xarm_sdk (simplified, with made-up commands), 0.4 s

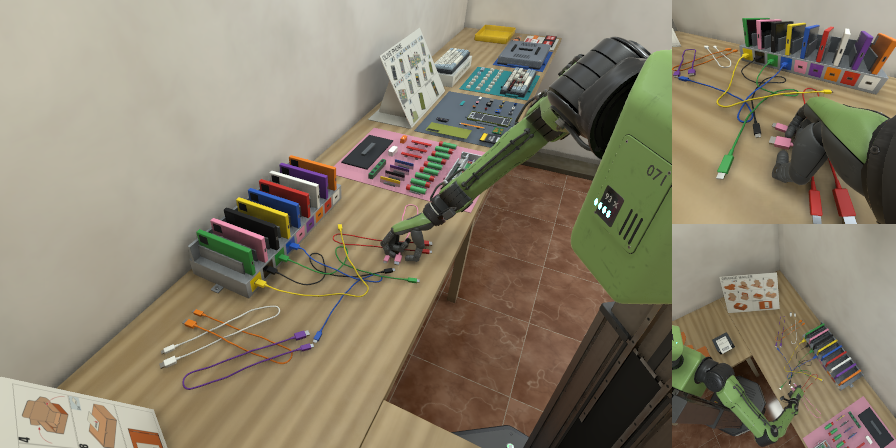R 234 -459 -1, 23 40 -89, 88 -48 0, 12, tips 17 27 106, 17 67 107, 6 43 74, -10 40 66. Base. Camera 476 339 789, -7 -77 -63, -99 12 -2
arm.set_servo_cartesian([233.7, -459.2, -1.3, 179.8, -27.6, 61.5])
arm.set_gripper_position(109)
arm.move_thumb(16.7, 27.4, 106.2)
arm.move_index(17.4, 66.6, 107.4)
arm.move_middle(5.8, 43.0, 73.9)
arm.move_ring(-9.9, 40.0, 66.0)
base.move(0.0, 0.0, 0.0)

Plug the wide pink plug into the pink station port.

arm.set_servo_cartesian([230.1, -457.3, -5.3, 180.1, -27.3, 60.9])
arm.set_gripper_position(107)
arm.move_thumb(16.8, 27.5, 106.2)
arm.move_index(17.3, 66.0, 108.0)
arm.move_middle(5.7, 43.1, 74.1)
arm.move_ring(-10.4, 40.5, 65.8)
